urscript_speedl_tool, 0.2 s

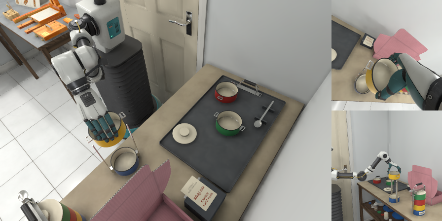R -255 554 409, 1 100 -1, 57 -2 -82, 96, tips 15 -12 122, 21 114 118, 4 116 120, -13 113 119, -28 109 99. Base. Camera 1649, -7 77 63, 100 9 0

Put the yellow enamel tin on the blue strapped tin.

speedl(in_tool([-0.003, 0.006, 0.096, -0.04, 0.02, 0.03]), a=5)
rq_move(0)
set_thumb([0.000, 0.000, 0.000])
set_index([0.000, 0.000, 0.000])
set_middle([0.000, 0.000, 0.000])
set_ring([0.000, 0.000, 0.000])
set_little([0.000, 0.000, 0.000])
set_base([0.000, 0.000, 0.00])
